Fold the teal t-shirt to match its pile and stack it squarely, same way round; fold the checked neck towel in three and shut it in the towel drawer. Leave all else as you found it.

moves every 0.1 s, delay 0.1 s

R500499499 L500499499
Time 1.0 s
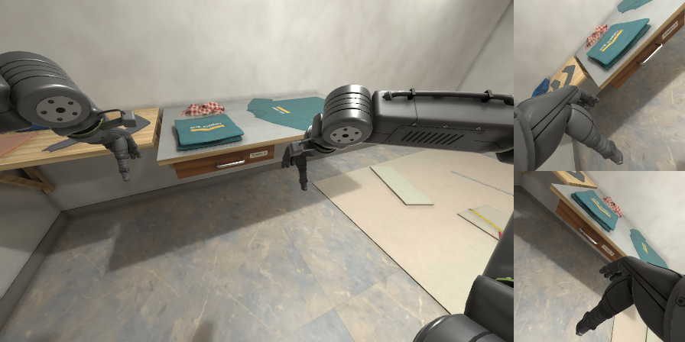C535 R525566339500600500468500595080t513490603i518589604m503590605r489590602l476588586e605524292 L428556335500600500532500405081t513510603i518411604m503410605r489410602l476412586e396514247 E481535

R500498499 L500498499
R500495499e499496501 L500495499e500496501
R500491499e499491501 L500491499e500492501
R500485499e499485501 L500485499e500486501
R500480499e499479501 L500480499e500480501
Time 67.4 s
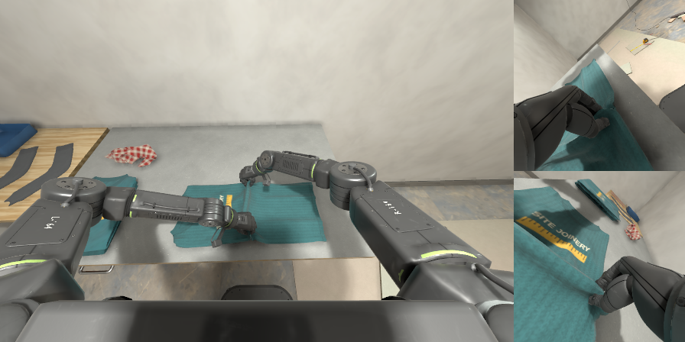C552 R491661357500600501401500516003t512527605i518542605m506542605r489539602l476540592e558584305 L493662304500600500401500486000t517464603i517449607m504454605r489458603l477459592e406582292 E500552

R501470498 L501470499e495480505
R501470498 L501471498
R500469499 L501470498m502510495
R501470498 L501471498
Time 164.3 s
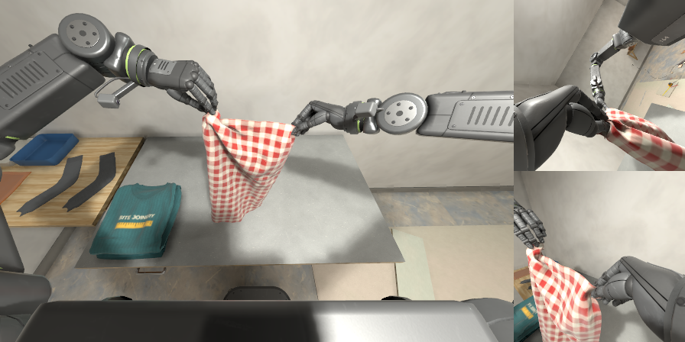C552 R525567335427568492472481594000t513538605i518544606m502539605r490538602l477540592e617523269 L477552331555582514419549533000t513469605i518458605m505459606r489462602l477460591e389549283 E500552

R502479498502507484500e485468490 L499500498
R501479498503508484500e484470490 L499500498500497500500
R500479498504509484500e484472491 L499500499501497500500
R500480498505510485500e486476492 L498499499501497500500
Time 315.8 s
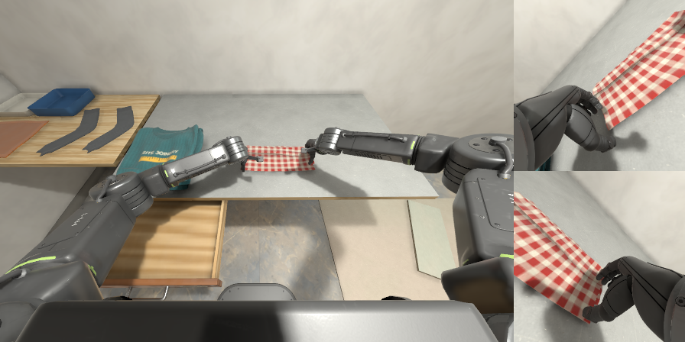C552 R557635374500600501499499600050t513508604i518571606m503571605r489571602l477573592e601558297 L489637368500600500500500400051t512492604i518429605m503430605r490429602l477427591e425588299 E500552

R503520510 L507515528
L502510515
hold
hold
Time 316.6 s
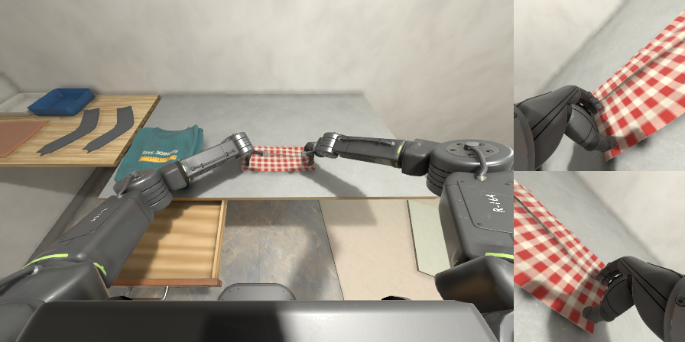C552 R558642378500600502497498600050t513508604i518571606m503571605r489571602l477573592e597563298 L492642377500600502500502400051t512492604i518429605m503430605r490429602l477427591e436588302 E500552

R500507500502499500500t500501500i499500500r500499500l500499500 L498507503502501500500
R500508500t500503500i500499500m500499500r500499500l500499500 L498508504503502500500
R500506500502500500500t500499500i500498500
hold
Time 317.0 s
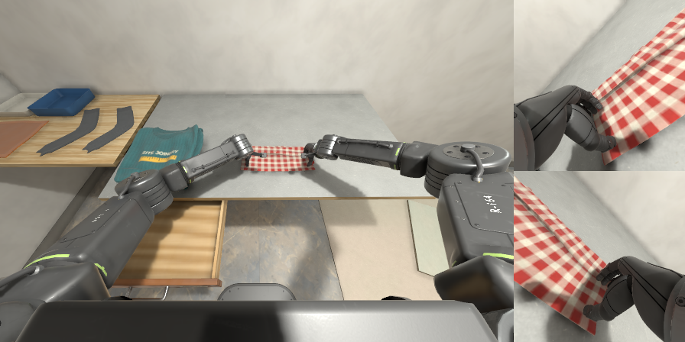C552 R558644378499600503496497600046t513511604i518570606m503569605r489569602l477571592e597564298 L492644378500600504499504400051t512492604i518429605m503430605r490429602l477427591e436589301 E500552

Rt500499500i500499500
hold
hold
R499503499 L500504499
R499507499 L500508499
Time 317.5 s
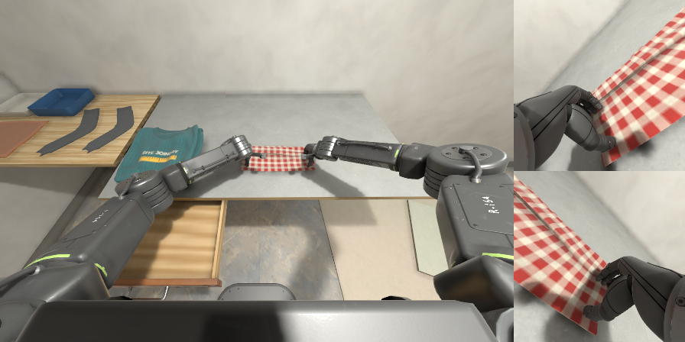C552 R558644378499600504496496600046t513510604i518568606m503569605r489569602l477570592e597565298 L492644378500600504498504400051t512492604i518429605m503430605r490429602l477427591e436589301 E500552

R499510499 L500511499
R500510499e493505504 L499511499
R499508499
L499504499
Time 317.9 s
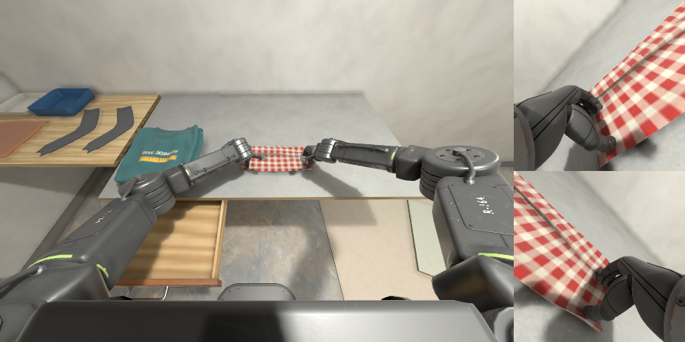C552 R558647378499600504496496600046t513510604i518568606m503569605r489569602l477570592e596567298 L492647379500600504498504400051t512492604i518429605m503430605r490429602l477427591e437590301 E500552

hold
hold
Lt500500501
R500503499m500499500
Rt500503501i500497500m500497500r500497500l500497500 L499502499t500496501i500502500m500503500r500503500l500504500
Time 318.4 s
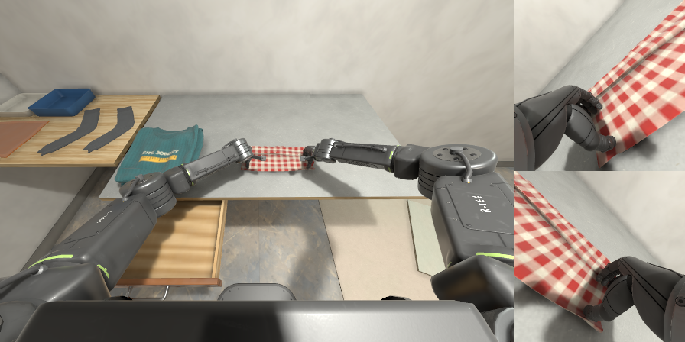C552 R558648379499600504496496600046t512510604i518568606m503569605r489569602l477570592e595566300 L492648379500600504498504400050t512492604i518429605m503429605r490429602l477427591e438591301 E500552

Rt500505501i500495500m500495500r500495500l500495500 Lt500495500i500505500m500505500r500505500l500506500
Rt500505500i500495500m500495500r500495500l500495500 Lt500497500m500505500r500505500l500505500
Ri500494500m500495500r500495500l500495500 Lt500496500i500505500m500505500r500505500l500506500
Ri500494500m500495500r500495500l500495500 Li500505500m500505500r500505500l500506500
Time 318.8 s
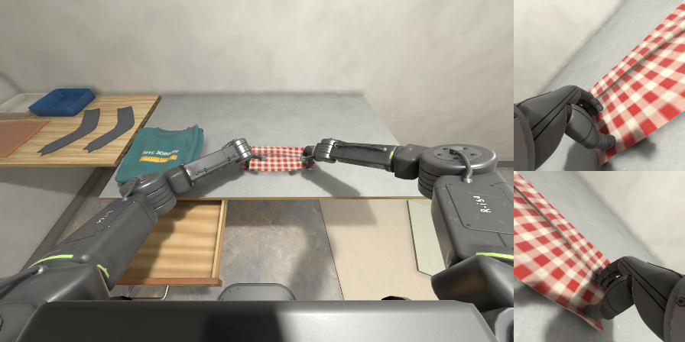C552 R558647379499600504496496600040t512511605i518564606m503564605r489564602l477565592e596566300 L492648379500600504498504400044t513491605i518434606m503434605r490434602l477433592e438591302 E500552

Rt500505500i500494500m500495500r500495500l500495500 Lt500496500i500506500m500505500r500505500l500505500
Ri500494500m500495500r500495500l500495500 Li500506500m500505500r500505500l500505500
Rt500505500i500493500m500495500r500495500l500495500 Lt500495500i500506500m500505500r500504500l500505500
Rt500506500i500493500m500495500r500495500l500495500 Lt500495500i500506500m500505500r500504500l500505500
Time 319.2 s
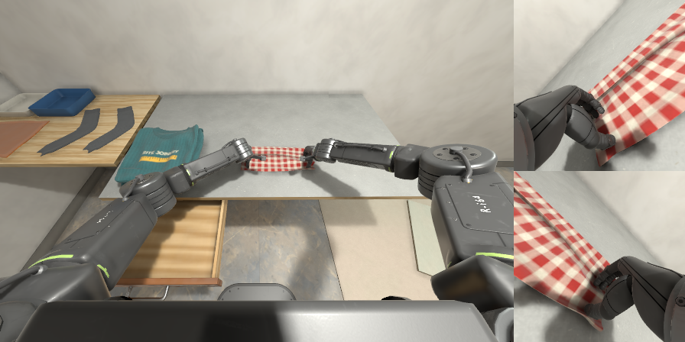C552 R558647379499600504496496600032t512513605i518557606m503559605r489558602l477559592e595566300 L492648379500600504498504400037t512490605i518441606m503440605r490440602l477440592e438591302 E500552

Ri500493499m500495500r500495500l500495500 Lt500494500i500506500m500505500r500504500l500505500
Rt500506500i500492499m500495500r500495500l500495500 Lt500494500i500506500m500505500r500504500l500505500
Rt500507500i500493500m500495500r500495500l500495500 Lt500493500i500507500m500505500r500504500l500505500
Rt501507500i500495500m500495500r500495500l500495500 Lt500492500i500507500m500505500r500504500l500505500
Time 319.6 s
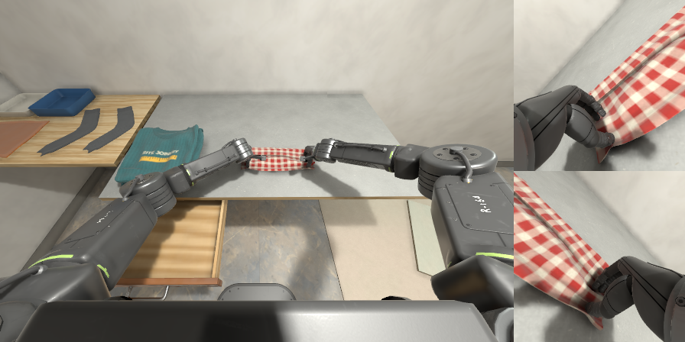C552 R558647379499600504496496600022t512516605i518548606m503552605r489552602l477552592e596566300 L492647379500600504498504400028t512487605i518447606m503446605r490445602l477447592e438591302 E500552

Rt501508499i500494499m500495500r500495500l500495500 Lt500492500i500508500m500505500r500504500l500505500
Rt500509500i500493499m500495500r500495500l500495500 Lt500491499i500508499m500506500r500504500l500505500
Rm500495500r500494500l500495500 Lt500490499i500503498m500506499r500504500l500505500
Rt500503500i500495499m500495500r500494500l500495500 Li500501499m500506500r500504500l500505500
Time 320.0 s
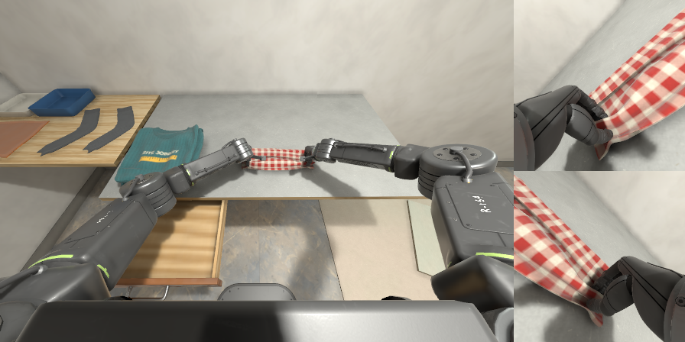C552 R558647379499600504496496600011t512521605i518542605m503546605r489545602l476546592e596566300 L492647379500600505498505400015t513481605i518455606m503452606r490450602l476453592e438591302 E500552

Rm500495500r500494500l501495500 Lt500493500m500505500r500504500l501505500
Rm500495500 Lt500493500m500505500r500504500l501505500
Rt500507499m500498500 Lt500493500m500505500r500504500
Rt501519495i499493497m500498498 Lt499492500m500505500r500505500
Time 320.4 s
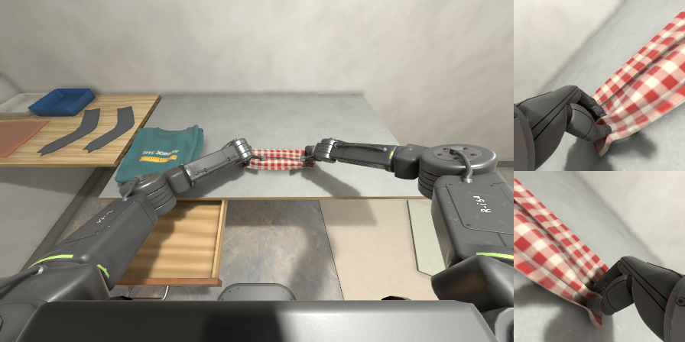C552 R558647379499600504496496600007t513521605i518539604m503541605r489540603l477541592e596566300 L492647379500600505498505400007t513475605i518454606m503457606r490454602l477458592e438591302 E500552

Rt503532488i498487493m501494496 Lt500489497i499505498m500503498r500506500
Rt505539482i496483490m501492495 Lt502476491i499513496m501507496r500505500
Lt504465483i498519492m502511494
Ri497482490 Lt504463481i498520491m502513494
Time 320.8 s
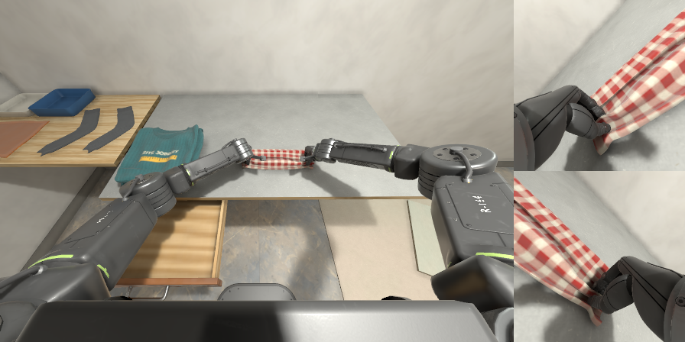C552 R558647379499600504496496600002t513525605i518539604m504540604r489539603l477540592e595566300 L492647379500600505498505400002t514472605i518456606m503458606r490461602l477460592e438591302 E500552

Rm500492496 Lt504463480
Rt504536482m500491496 Li497520490
Lt504463480
Lm503512493
Lt504463480
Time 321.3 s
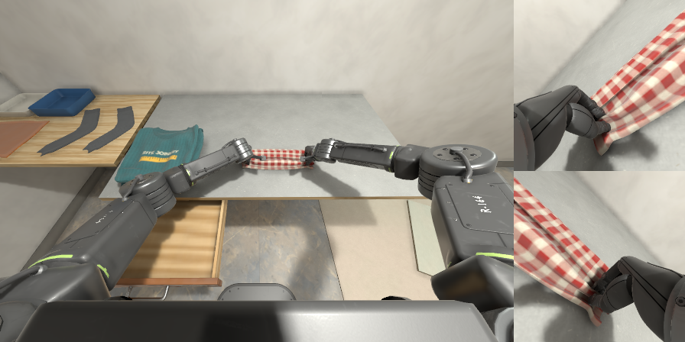C552 R558647379499600504496496600001t513526605i518540605m503540605r489539603l477540592e596566300 L492647379500600505498505400000t514471605i518457606m502459606r490462602l477460592e438591302 E500552

hold
Rt505536482
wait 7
Rm502491495
hold
hold
hold
hold
R500495500499500500500 L499496500499500500500
R500487501498500500500 L499488501498500500500
R500479502 L499480501497500500500
R500474502498500500500 L499474501
